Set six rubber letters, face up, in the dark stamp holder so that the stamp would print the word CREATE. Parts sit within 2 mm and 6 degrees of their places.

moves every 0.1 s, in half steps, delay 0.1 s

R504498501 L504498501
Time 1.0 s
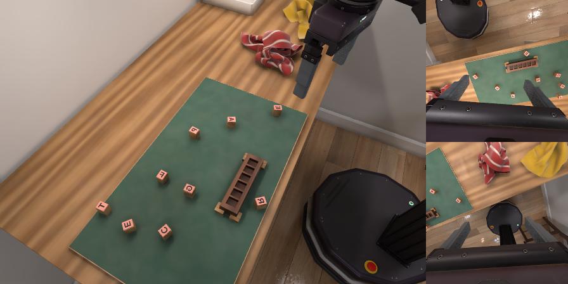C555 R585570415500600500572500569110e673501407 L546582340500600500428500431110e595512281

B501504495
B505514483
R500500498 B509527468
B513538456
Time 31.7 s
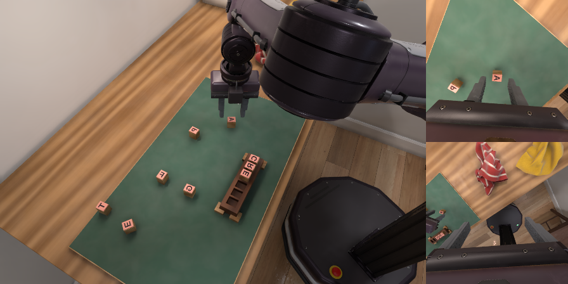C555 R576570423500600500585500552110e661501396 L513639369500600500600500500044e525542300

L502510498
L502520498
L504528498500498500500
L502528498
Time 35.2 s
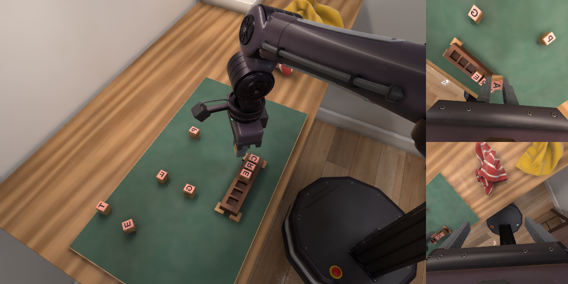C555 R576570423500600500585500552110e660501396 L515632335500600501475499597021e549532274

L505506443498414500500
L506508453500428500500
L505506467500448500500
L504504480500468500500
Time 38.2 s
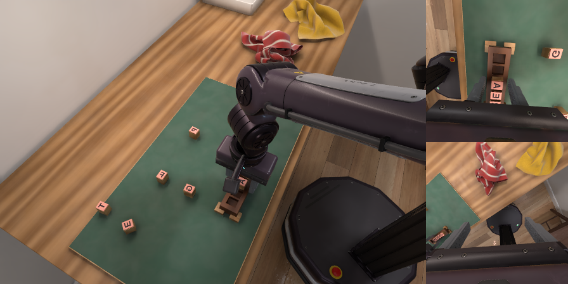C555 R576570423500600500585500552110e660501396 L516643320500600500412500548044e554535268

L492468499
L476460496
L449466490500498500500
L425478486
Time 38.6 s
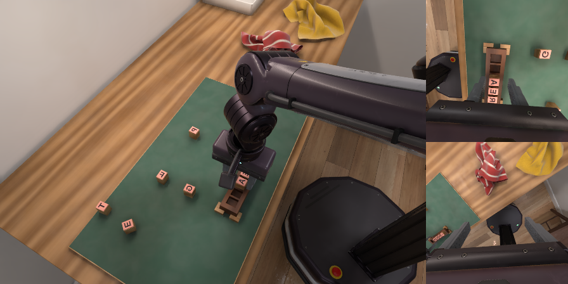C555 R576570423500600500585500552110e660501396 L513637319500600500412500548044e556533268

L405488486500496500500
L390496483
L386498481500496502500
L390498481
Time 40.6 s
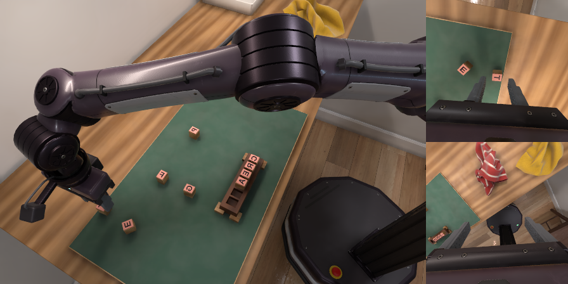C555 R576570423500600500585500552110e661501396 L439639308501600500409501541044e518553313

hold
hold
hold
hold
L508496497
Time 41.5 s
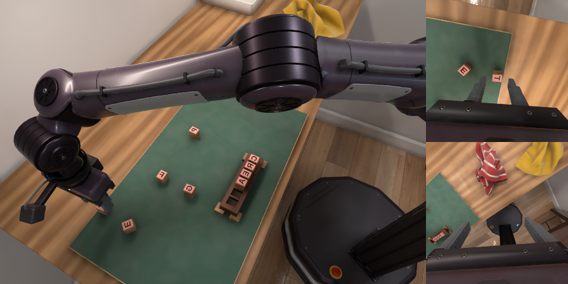C555 R576570423500600500585500552110e661501396 L439639307500600500409500541044e519553312

L504510502
L504522502
L506528500
L504526500
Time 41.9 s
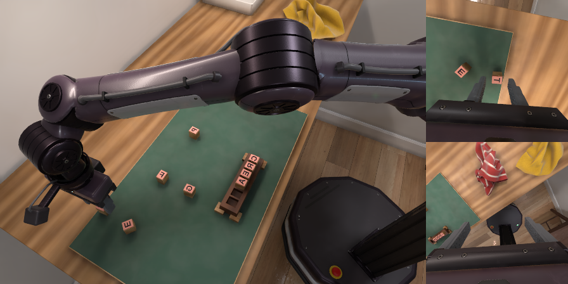C555 R576570423500600500585500552110e661501396 L439642308500600500409500541044e518554312

L504520500
L506512500
hold
L504498500
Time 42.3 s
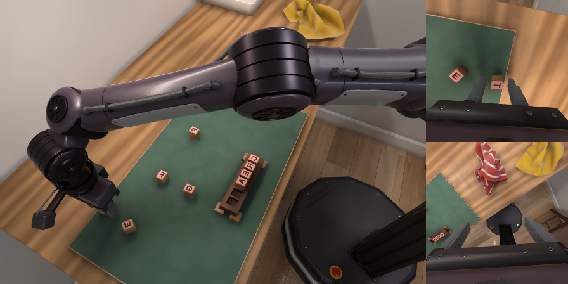C555 R576570423500600500585500552110e661501396 L439647307500600500409500541044e518556312

L504496500
L504496500500500500468
hold
hold
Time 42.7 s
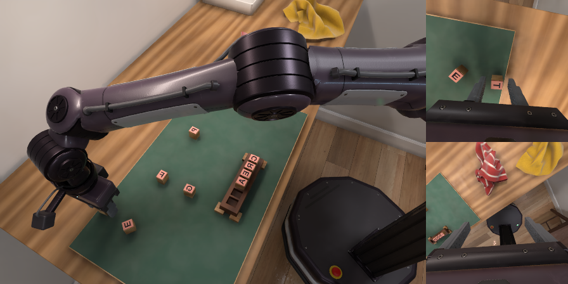C555 R576570423500600500585500552110e661501396 L439647308500600500409500541044e518557312

hold
hold
hold
hold
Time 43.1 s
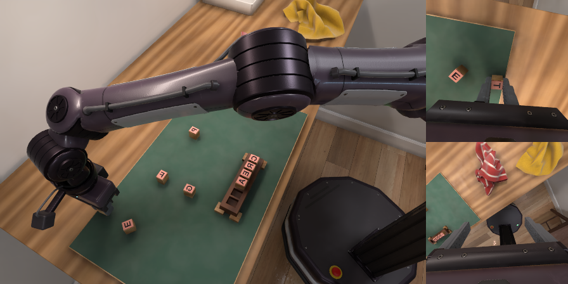C555 R576570423500600500585500552110e661501396 L439647308500600500409500541021e518557312

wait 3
L506484500
L508466499
L516446501
L528436502
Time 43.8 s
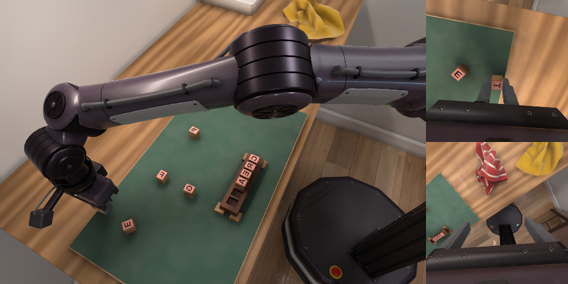C555 R576570423500600500585500552110e661501396 L439644308500600500409500541021e518555312

L544450502
L554470502500502500500
L556478501
L556484504500502498500
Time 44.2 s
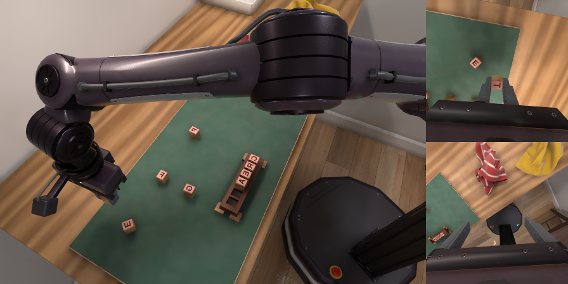C555 R576570423500600500585500552110e661501396 L447634308499600500409499541021e523546303

L561492505500502498500e528484452
L561498505500502500500e531476457
L561498505500502500500e531472465
L577496506500502500500e539468461
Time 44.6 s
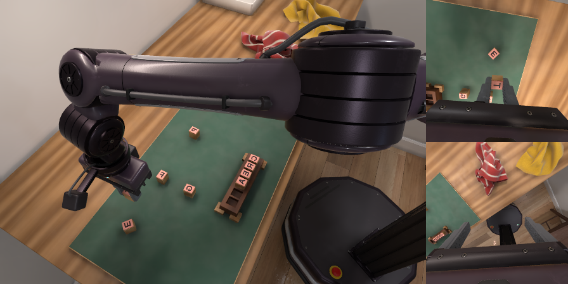C555 R576570423500600500585500552110e661501396 L459632309500600500410500543021e530542290

L599496508500504500500e554466451
L613498509
L617500509500504498500
L615500511e557484457
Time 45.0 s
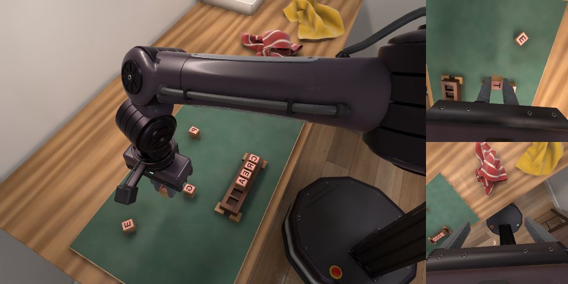C555 R576570423500600500586500552110e661501396 L479632311499600500410499545021e542534279

L613502511502504498500e555490459
L603504510
L591506509500504500500
L569508507
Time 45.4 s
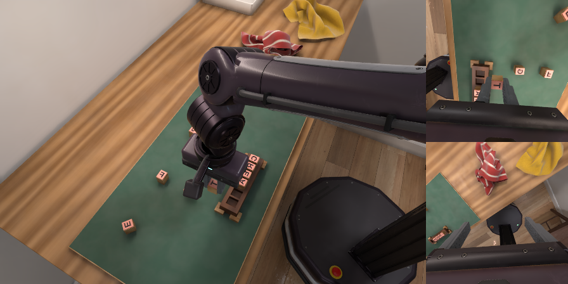C555 R576570423500600500585500552110e660500396 L503633313500600500412499547021e556530270

L544504504
L524502502
hold
hold
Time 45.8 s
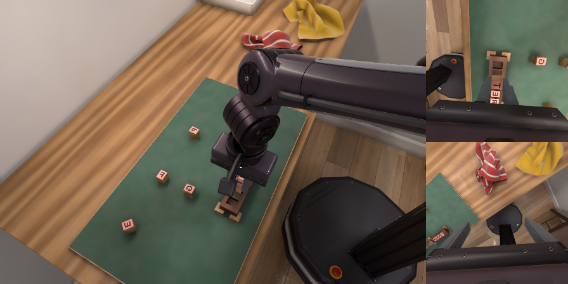C555 R576570423500600500585500552110e660501396 L514634315499600500412499548021e561529268

hold
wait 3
L500498500
hold
hold
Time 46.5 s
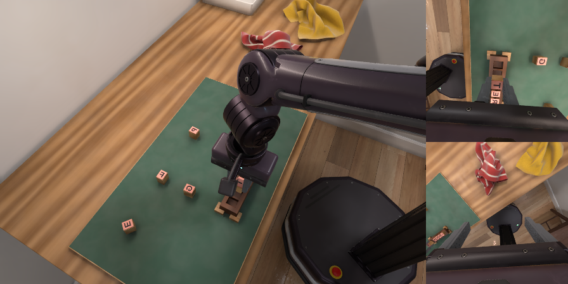C555 R576570423500600500585500552110e660501396 L513634315500600500412500548021e561529268

L502510498
L502522498
L502524500
L502520500
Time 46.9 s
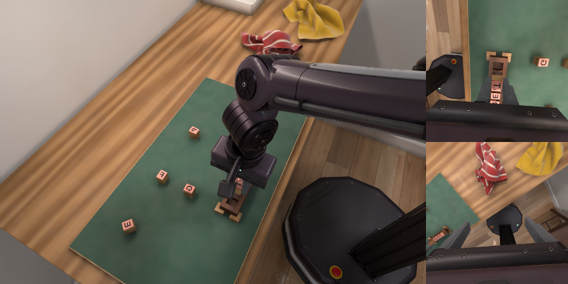C555 R576570423500600500585500552110e660501396 L513637315500600500412500548021e560530268

L504516500
L504514500
L502514500
L502512500
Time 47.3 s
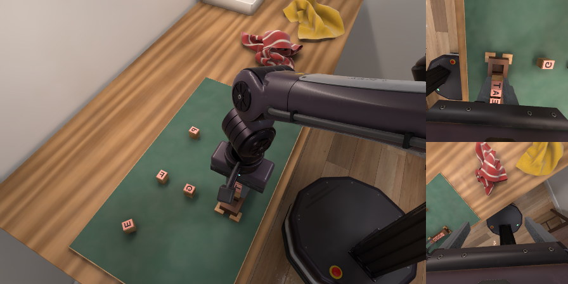C555 R576570423500600500585500552110e660501396 L513641315500600500412500548021e557531269

L502506500
hold
hold
L502500500500500500523
hold
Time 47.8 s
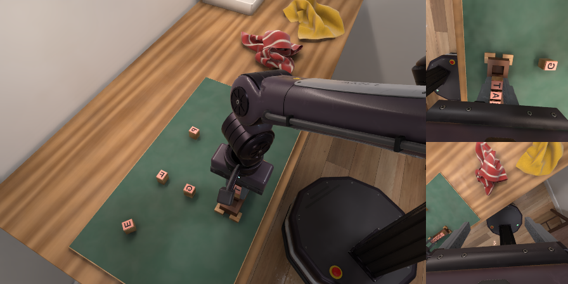C555 R576570423500600500585500552110e660501396 L513643315500600500412500548021e556532269

hold
hold
hold
L504498498
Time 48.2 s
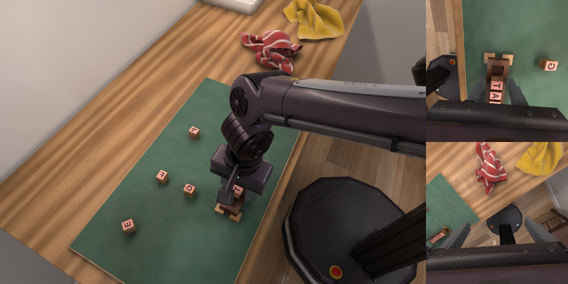C555 R576570423500600500585500552110e660501396 L513643315500600500412500548044e556532269

hold
hold
L502498500
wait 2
L502490500
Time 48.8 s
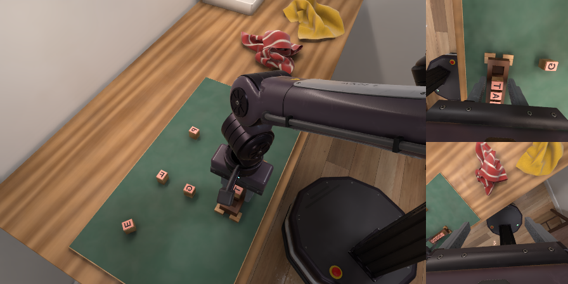C555 R576570423500600500585500552110e660501396 L513643315500600500412500548044e556532269

L502480498500502500500
L494468496500512500500
L481460493500524500500
L461466487500544500500
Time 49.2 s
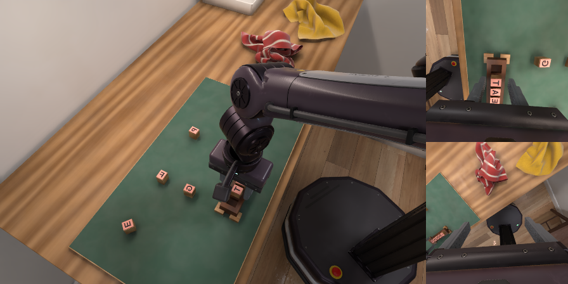C555 R576570423500600500585500552110e660501396 L512638314500600500416500554044e558530269

L442476483500564500500
L428488478500582500500
L420496474500592500500
L416498473500596502500
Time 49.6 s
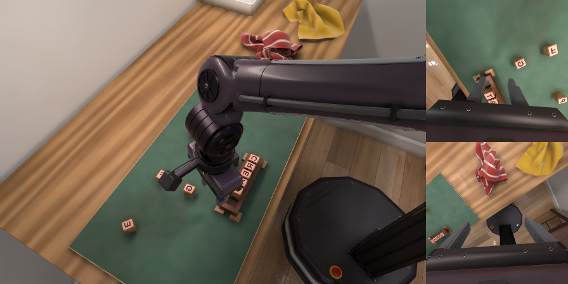C555 R576570423500600500585500552110e660501396 L498634310500600500454500589044e555527273

L416498475500598502500
L416496475500598502500
L416498473500598502500
L416502473500598500500
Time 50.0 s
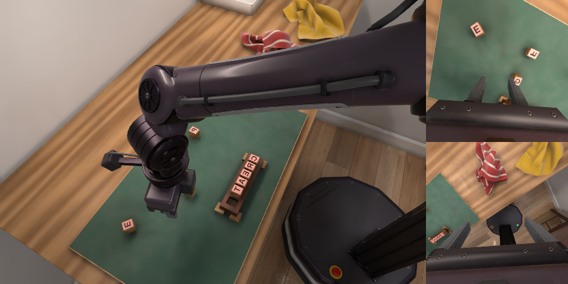C555 R576570423500600500585500552110e661500396 L478634304500600500527500596044e545527283

L418506474500596500500
L426514476500586502500
L438518479500574502500
L457514485500554502500
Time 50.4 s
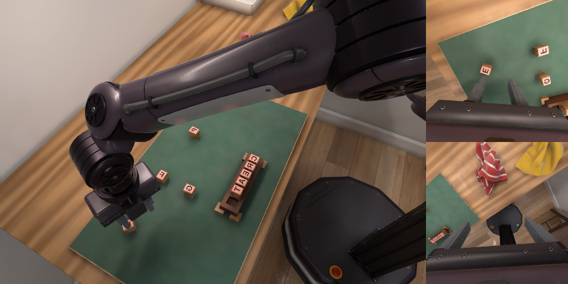C555 R576570423500600500585500552110e661500396 L460637299501600500582499557044e533531296

L475508492500532502500
L492502497502514502500
L500498498
hold
